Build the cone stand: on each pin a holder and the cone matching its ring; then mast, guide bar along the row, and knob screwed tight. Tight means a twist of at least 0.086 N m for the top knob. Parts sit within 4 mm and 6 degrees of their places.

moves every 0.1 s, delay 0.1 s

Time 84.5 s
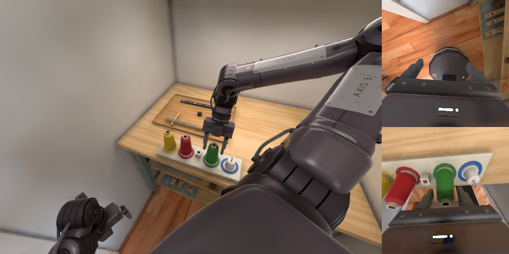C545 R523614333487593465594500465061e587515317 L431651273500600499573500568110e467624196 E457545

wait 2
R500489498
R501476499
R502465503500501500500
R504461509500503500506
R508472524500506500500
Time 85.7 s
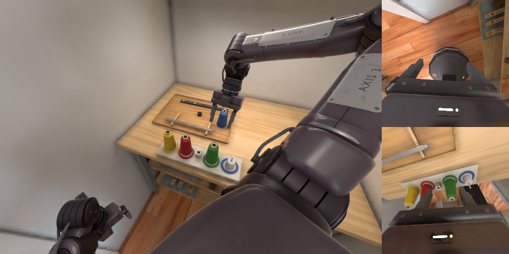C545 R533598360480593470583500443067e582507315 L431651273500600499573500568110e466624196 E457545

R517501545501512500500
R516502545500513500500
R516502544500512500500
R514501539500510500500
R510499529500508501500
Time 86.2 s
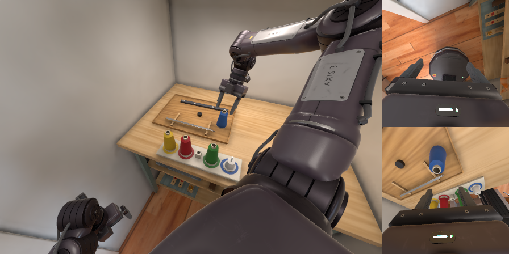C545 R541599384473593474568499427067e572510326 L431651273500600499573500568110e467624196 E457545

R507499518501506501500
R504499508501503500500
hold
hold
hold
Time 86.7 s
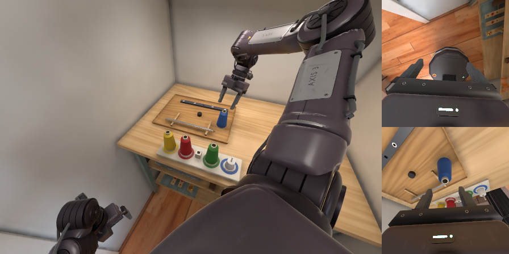C545 R543599390471593476564500423067e569512329 L431651273500600500573500568110e467624196 E457545

hold
R501511498
R501523498
R501531499
R500532499
R500527499
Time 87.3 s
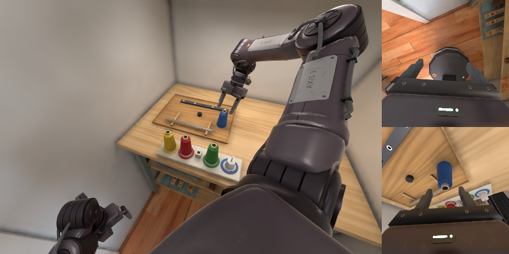C545 R544608390471593476564500423067e571517331 L431651273500600500573500568110e467624196 E457545

R500520498
R500510498
hold
hold
R500498498500500500470
R500499498
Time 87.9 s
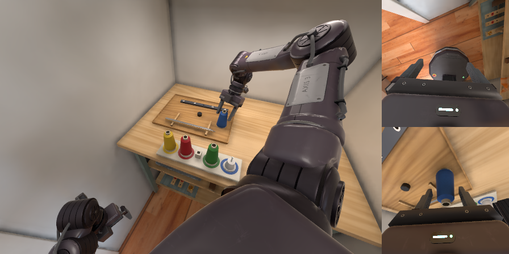C545 R544618390471593476564500423067e572521333 L431651273500600500573500568110e467624196 E457545

hold
R500499499
hold
hold
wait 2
R500488497
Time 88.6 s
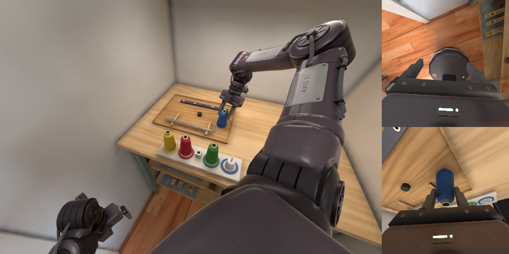C545 R544618390471593476564500423045e572521333 L431651273500600499573500568110e467624196 E457545

R500476493
R499467482
R499465470
R499472460e525485471
R499482453e528490468
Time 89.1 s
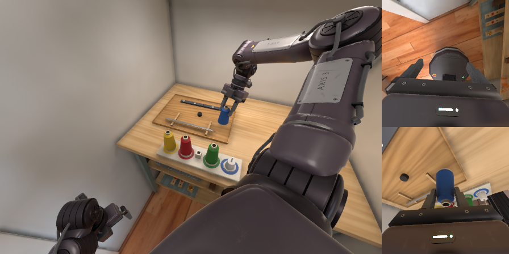C545 R543606383471593476564500423045e577515325 L431651273500600499573500568110e467624195 E457545

R499487449e529494466
R499488448e526494464
R499488448
R499487447
R499487447
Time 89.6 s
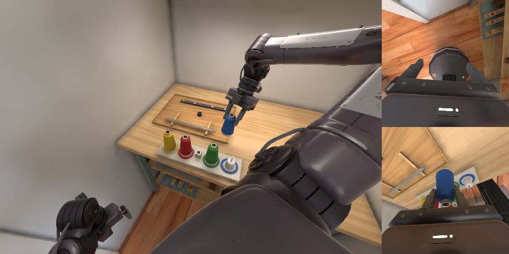C545 R542597354471593476564500423045e595510300 L431651273500600499573500568110e466624196 E457545

R499488448
R499489450
R499491454e515510465
R499499467e515519480
R500508483e509515494
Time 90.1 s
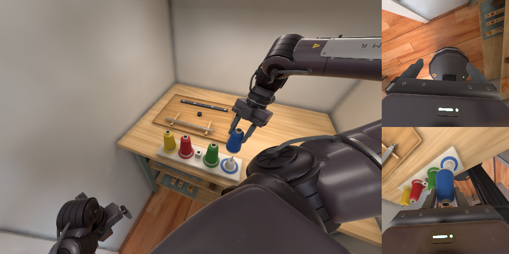C545 R542592330471593477564500423045e602511282 L431651274500600500573500568110e467624197 E457545

R500508494
hold
hold
R500499497
hold
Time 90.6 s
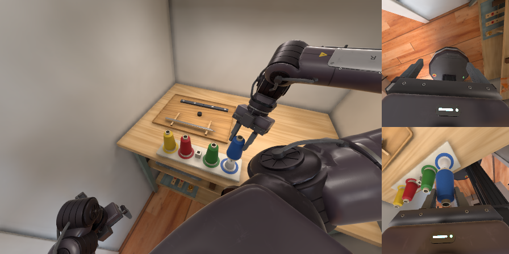C545 R542595326471593476564500423045e604515280 L431651273500600499573500568110e466624196 E457545

hold
hold
hold
hold
R500508499
R500519499
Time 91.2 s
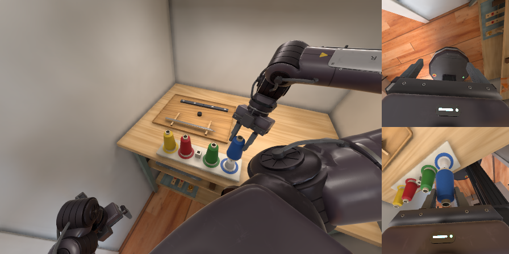C545 R542595326471593476564500423045e604515280 L431651273500600500573500568110e466624197 E457545

R500526499
R500529499
R500527499
R500523499
R500516498
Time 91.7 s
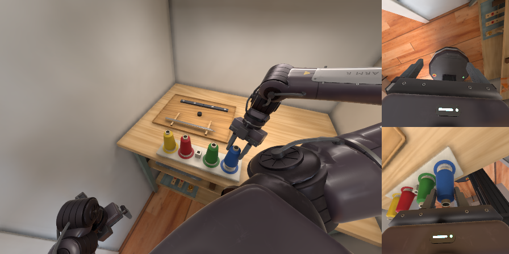C545 R542610326471593476564500423045e605518285 L431651273500600499573500568110e466624196 E457545

R500509498501500500515
R500503499
R500500499
hold
hold
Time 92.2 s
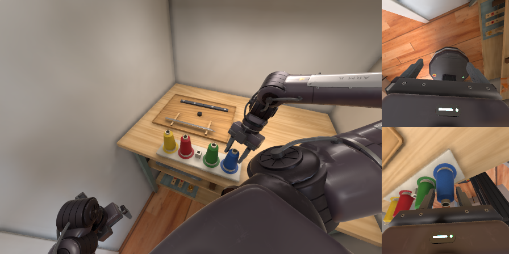C545 R542614326471593476564500423059e605519287 L431651273500600500573500568110e466624197 E457545

hold
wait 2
R500487498
R500474498
R500463499
R500458499
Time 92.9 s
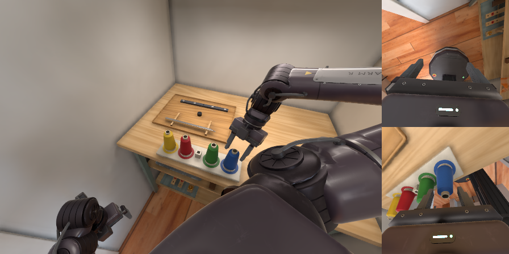C545 R542607326471593476564500423060e605517285 L431651273500600499573500568110e466624196 E457545

R500465499
R500476499
R500487499
hold
hold
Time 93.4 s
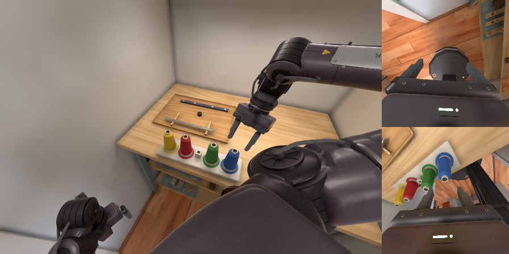C545 R542593326471593476564500423060e604514279 L431651274500600499573500568110e466624197 E457545

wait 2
B499501500
B491504500
B478511500
B465517500
B459520500
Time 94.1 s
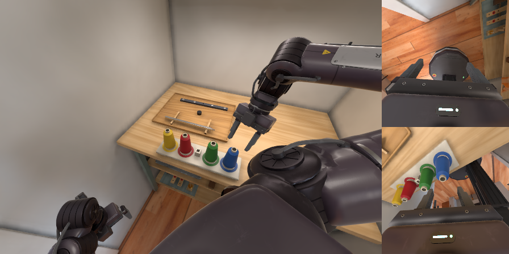C545 R542593325471593476564500423060e604514277 L432651272500600499573501568110e467624194 E457545

B462519500
B474513500
B489505500
hold
hold
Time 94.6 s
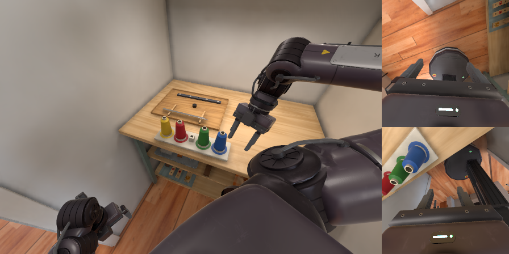C545 R542593327471593477564501423060e603515283 L431650275500600500573500568110e466625199 E457545

hold
hold
hold
hold
hold
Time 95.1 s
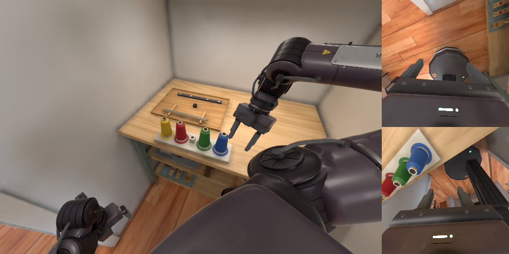C545 R542593326471593476564500423060e604514279 L431651273500600500573500568110e466624197 E457545

hold
hold
R494500508501504501500
R487502518501508501500
R480504530502512502500
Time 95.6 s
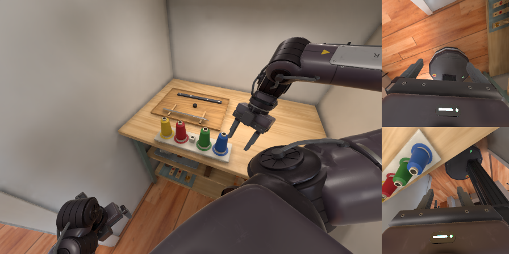C545 R540593329469593478561501420060e604516284 L431651274500600500573500568110e466624197 E457545

R475505539502516503478
R473504542502518503500
R473504542502518504500
R472504542502518505500
R472504543501518505500
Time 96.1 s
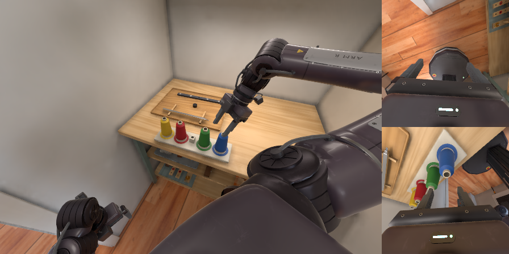C545 R528596349460591490537506407055e604523297 L431651273500600499573500568110e466624196 E457545

R472504543501518506500
R472504543501517506500
R472504544500517507500
R473504544500517508500
R473503543500517508500
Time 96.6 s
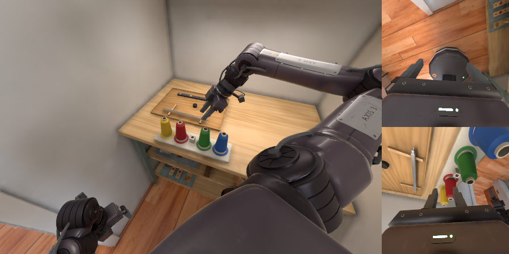C545 R512599374449586505503508400038e598535314 L431651273500600500573500568110e467624196 E457545

R472503543499517508500
R472504543499516509500
R473505543499515509500
R476510539499512508500
R479514532499508506500
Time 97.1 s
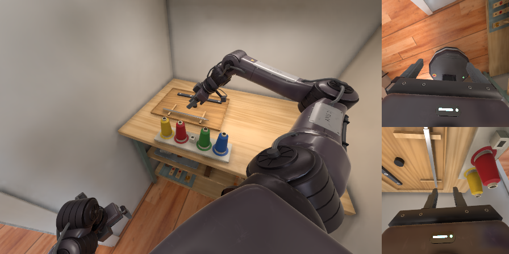C545 R497602398440578520472503404038e588551328 L431651273500600500573500568110e467624196 E457545

R486514522500505503500
R491511513
R496505505
hold
R501499499
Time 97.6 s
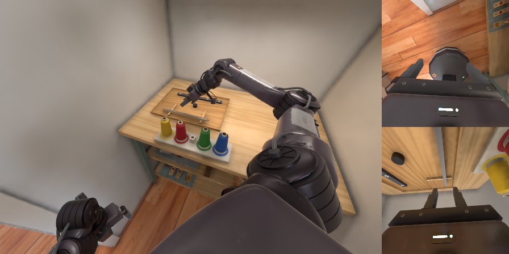C545 R490609409438574524464500407038e579561334 L432651273500600499573500568110e467624196 E457545

hold
hold
hold
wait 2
R502507498
R504517497
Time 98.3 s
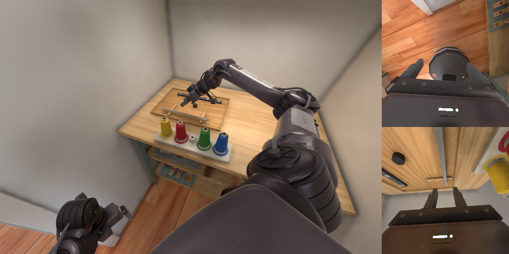C545 R490609410438574524464500407038e579561334 L432651273500600499573500568110e467624196 E457545

R504525497
R504529498
R503530498
R501527498
R500520498
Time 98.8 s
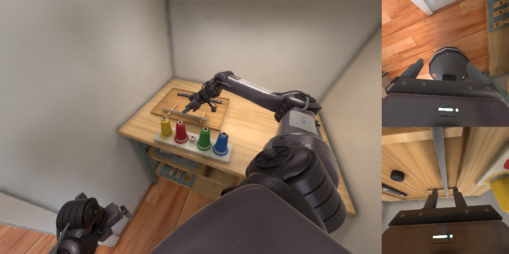C545 R492623409438574524464500407038e580563332 L432651273500600499573500568110e467624196 E457545

R500514499500501500500
R501507498
R500501498
hold
R500498499500500500462
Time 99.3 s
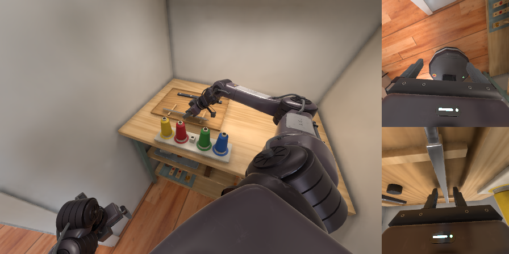C545 R492630409438574524464500407038e580565332 L432651273500600500573500568110e467624196 E457545

R500499499
hold
hold
hold
hold
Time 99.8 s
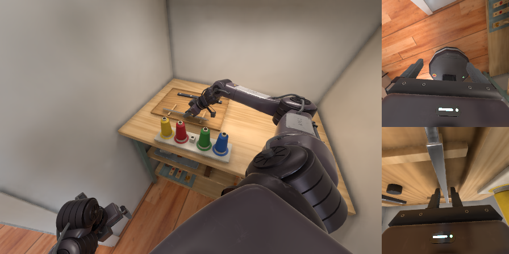C545 R492630409438574524464500407018e580565332 L432651273500600499573500568110e467624196 E457545

hold
hold
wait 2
R500487498
R500473498
R500458498501499500500
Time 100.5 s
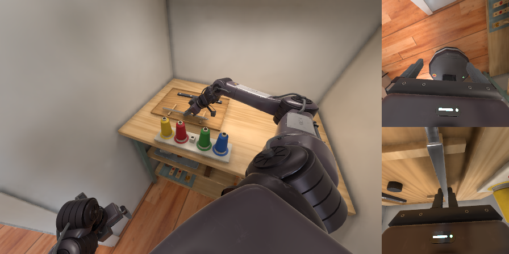C545 R492627409438574524464500407012e580565332 L432651273500600499573500568110e467624196 E457545

R501449497503497499500
R502447492508491498500
R502450488513485496500
R503462484517480494500
R503474482520478494500
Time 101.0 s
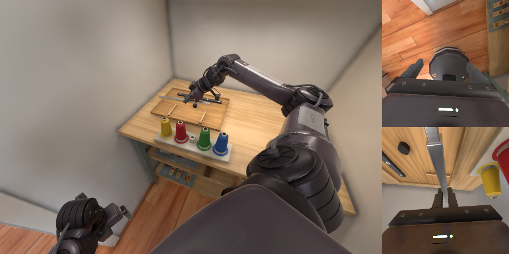C545 R493601406437574525480516403012e583557331 L432651273500600499573500568110e467624196 E457545

R503481482521477494500
R503484482521476493500
R503485482520476493500
R503485482520477494500
R503484482521477494500
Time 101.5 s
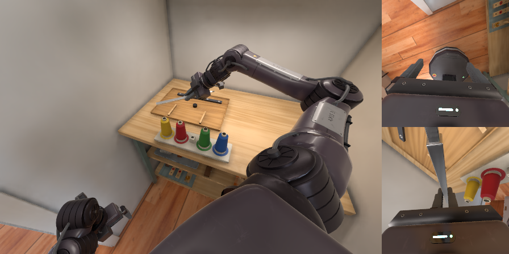C545 R495592396436573525526551418011e590548326 L431651273500600499573500568110e467624196 E457545

R503484481522477493500e511488488
R503484481522477493500
R503484482521477493500
R504485482521478493500
R503485482521478493500
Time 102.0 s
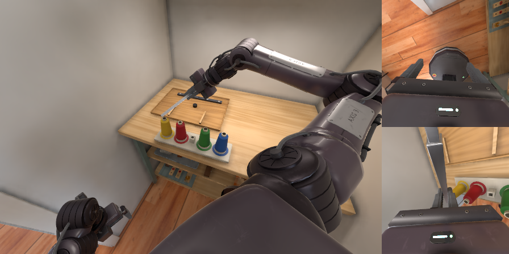C545 R496584387435571526562570464011e596540318 L431651273500600499573500568110e467624196 E457545

R503485482521477493500
R503484482522477494500
R503484482522478494500
R503485482522478493500
R503484482522478493500
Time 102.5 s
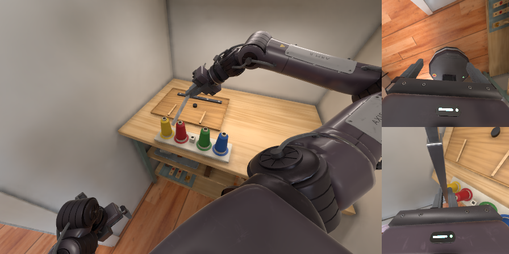C545 R498576378433569526574563523011e601532309 L431651273500600499573500568110e467624196 E457545

R503484482522478493500
R503485482522478493500
R504485482522478493500
R504485482522478493500
R503489482522478492500
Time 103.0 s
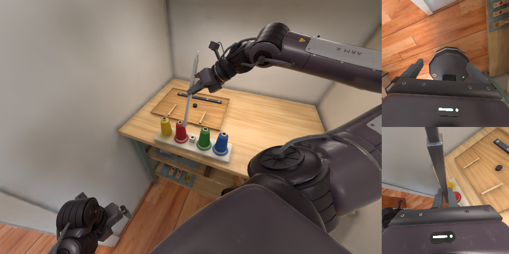C545 R500568369432568527560532573011e604525299 L431651273500600499573500568110e467624196 E457545

R502504483521480493500
R502521485518483494500
R502535490511489497500
R501542496504495499500
R500536499
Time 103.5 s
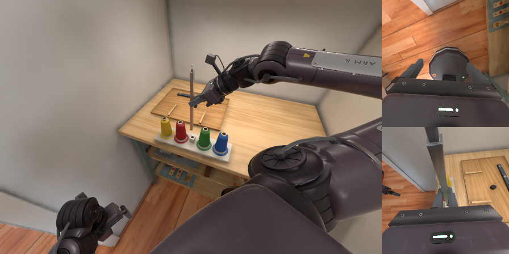C545 R501578362431567527537501593011e605523292 L431651274500600500573500568110e466624197 E457545

R500524498
R500511497
hold
hold
hold
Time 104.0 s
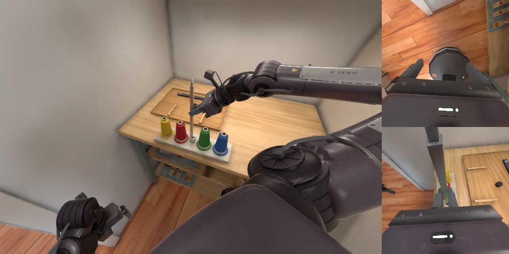C545 R501587362431567527536501593011e605523294 L431651273500600500573500568110e467624196 E457545

R501499499501500500500
hold
hold
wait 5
R500500498
R501502496
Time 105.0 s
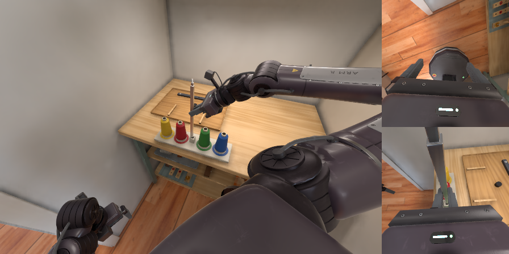C545 R501587362431567527536500593011e605523294 L431651273500600499573500568110e466624196 E457545

R501504495
R500499499500500500500
hold
hold
hold
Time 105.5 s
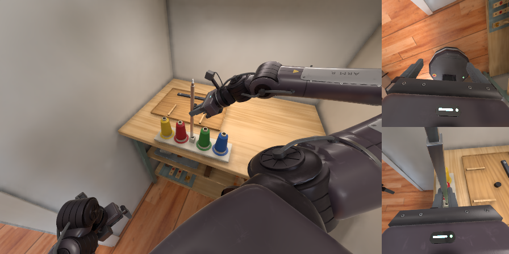C545 R501587362430566527536499593012e605523293 L431651273500600499573500568110e466624197 E457545

R500499498500500500500
hold
hold
R499498499
R499495499
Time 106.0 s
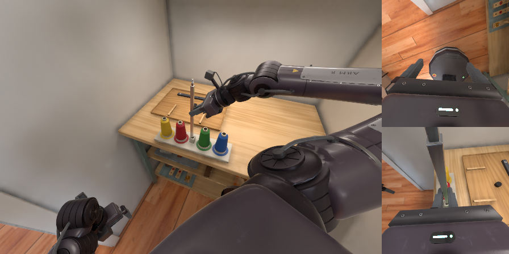C545 R501587362431567527536500593011e605523293 L431651273500600499573500568110e466624196 E457545

R500494499500500500500
hold
R500498498
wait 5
R500500498
R501501497
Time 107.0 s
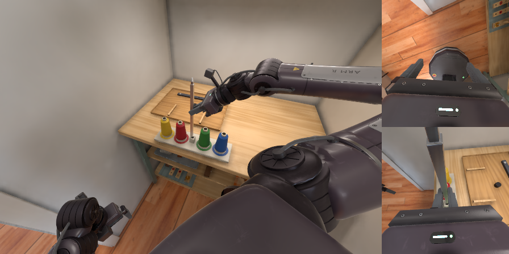C545 R501586362431567527536500593011e605523293 L431651273500600499573500568110e466624196 E457545

R501503496
R501503496
R501503496
R502504496
R500499498
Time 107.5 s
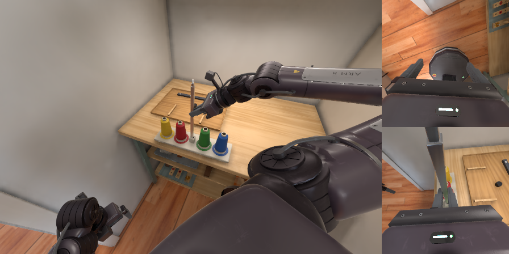C545 R501587361430566527536499593011e605523292 L431651273500600500573500568110e466624196 E457545

R500499499
hold
hold
hold
hold
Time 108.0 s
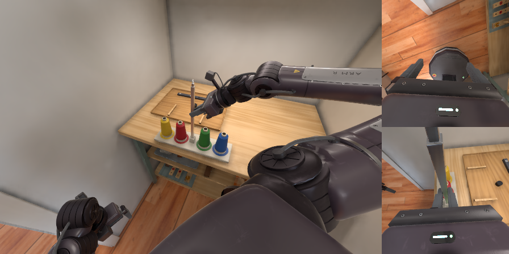C545 R502588361431567527536500593011e605523292 L431651273500600499573500568110e466624196 E457545

R500496497
R501493497
hold
hold
R499499499
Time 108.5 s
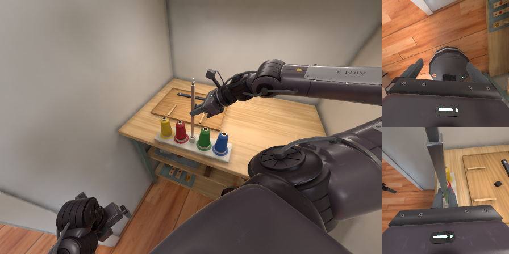C545 R502586360431567527536500593011e605522291 L431651273500600499573500568110e466624196 E457545

hold
hold
hold
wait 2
R501500498
R501502498
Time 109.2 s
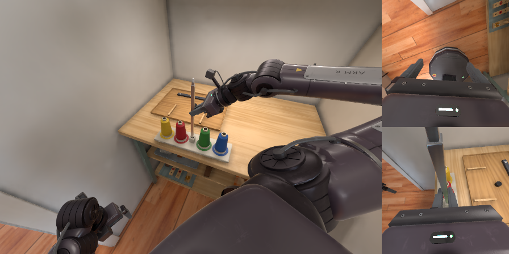C545 R502586361431567527536500593011e605522291 L431651273500600500573500568110e466624196 E457545

R500504499
R500505499
R501505499
R501504498
R500504498
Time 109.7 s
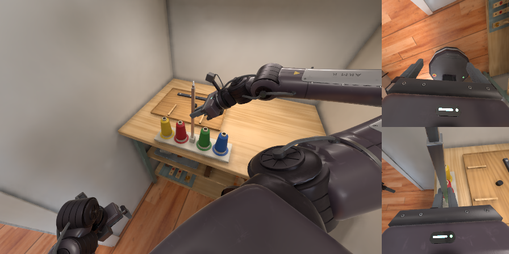C545 R502589361430567527536500593011e605523292 L431651273500600499573500568110e466624196 E457545

R500504498
R500505498
R500505498
R500504499
R500504499
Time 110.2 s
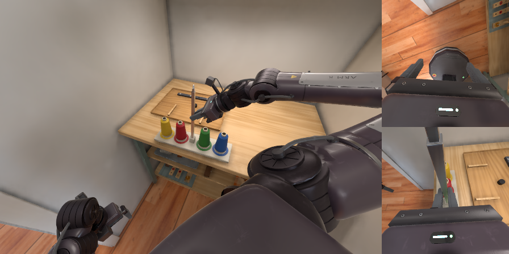C545 R502592360431567527536500593011e605523293 L431651273500600499573500568110e466624196 E457545

R500504498
R500504498
R500504498
R500504499
R500504499
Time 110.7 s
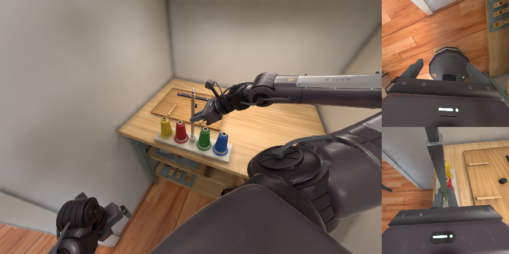C545 R502595360431567527536500593012e605523294 L431651273500600499573500568110e466624196 E457545

R500499498
hold
R500499499
hold
hold
